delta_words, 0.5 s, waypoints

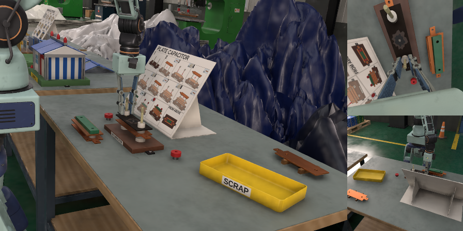R -127 366 1261, 0 100 0, -87 0 -50, 23. Base. Camera 457, 3 29 96, 100 -9 0

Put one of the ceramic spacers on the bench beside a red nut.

R left 5 up 71 away 4 tipaway 0 close 23 B500500500
